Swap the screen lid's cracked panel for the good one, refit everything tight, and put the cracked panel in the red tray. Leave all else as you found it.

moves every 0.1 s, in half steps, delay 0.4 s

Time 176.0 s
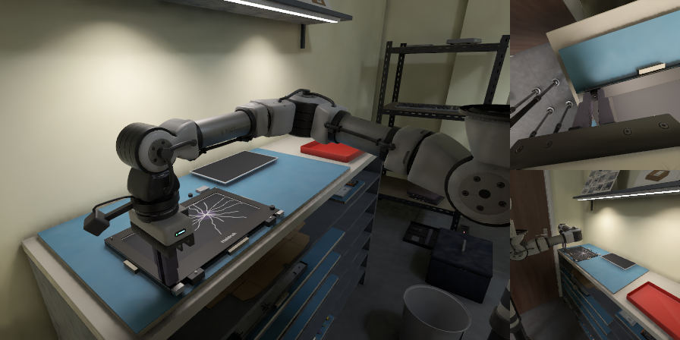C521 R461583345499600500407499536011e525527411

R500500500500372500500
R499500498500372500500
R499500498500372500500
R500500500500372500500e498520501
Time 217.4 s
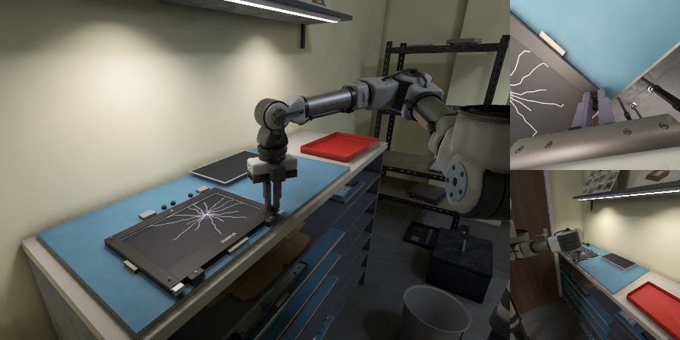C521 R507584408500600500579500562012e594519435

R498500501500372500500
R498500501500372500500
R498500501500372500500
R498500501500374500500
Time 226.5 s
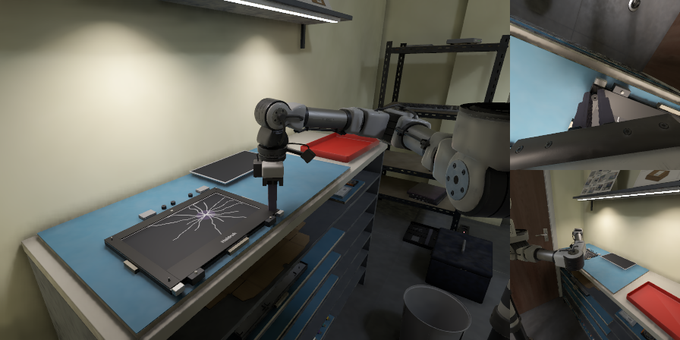C521 R507584408500600500497500400011e592541438

R501500502498622501500
R500500500498626501500
R500500500500628500500
R500500500500628500500
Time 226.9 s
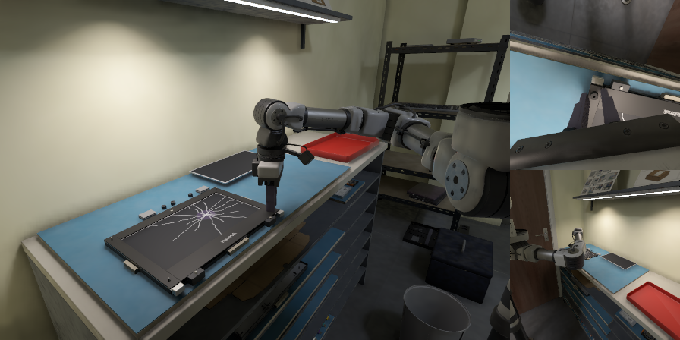C521 R507584408500600500463500407021e592539438

R500500500500628500500
R500500500500628500500
R500500500500628500500e504484498
R500500500500628500500
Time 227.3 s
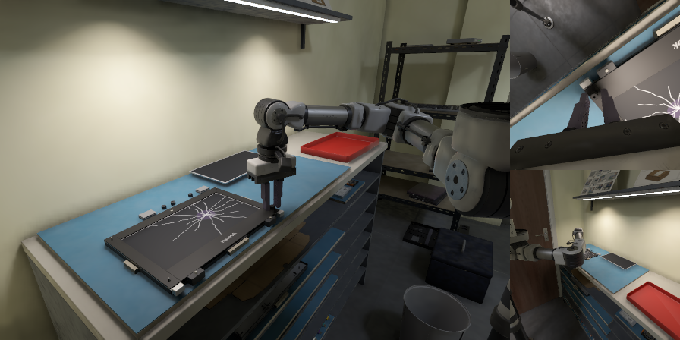C521 R507584408500600500402500481021e593535438

R500500500500626500500
R500500500500626500500
R502500499500628500500
R502500499500628500500e504484498
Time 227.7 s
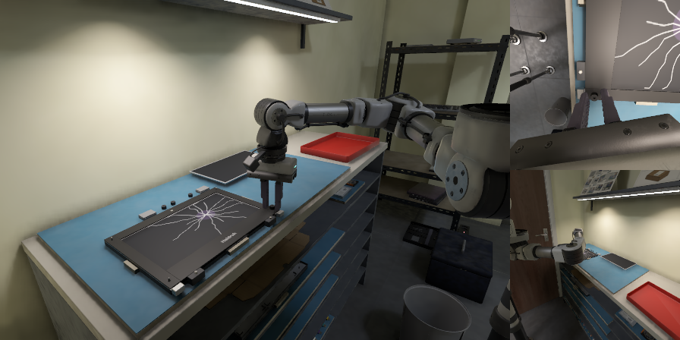C521 R507584408500600500424500565021e593532438

R500500500500628500500
R500500500500628500500
R500500500500628500500
R500500500500628500500
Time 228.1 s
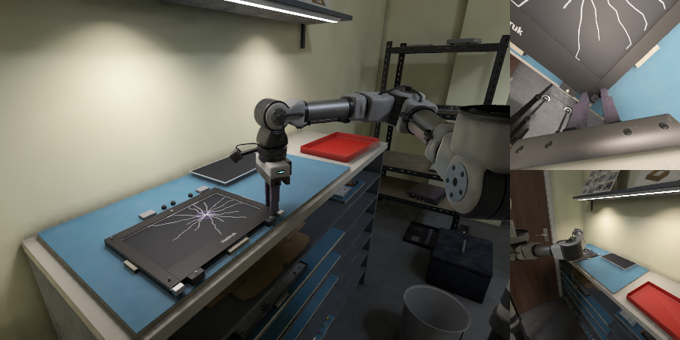C521 R507584408500600500502500600021e593527437

R500500500500626500500
R500500500500626500500
R500500500500628500500
R500500500500628500500
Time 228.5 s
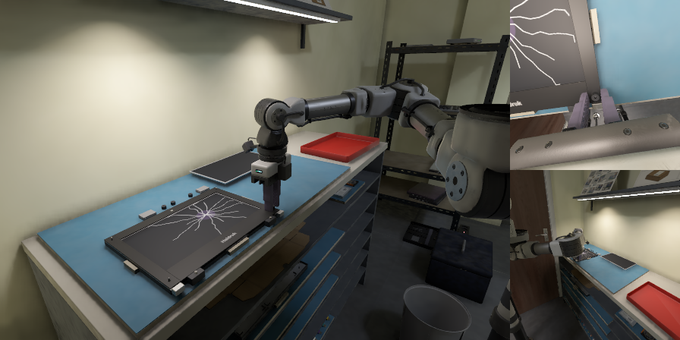C521 R507584408500600500572500570021e594522436

R500500500500628500500e499468489
R500500500500620500500
R500500500500578500500
R500498500500532500500
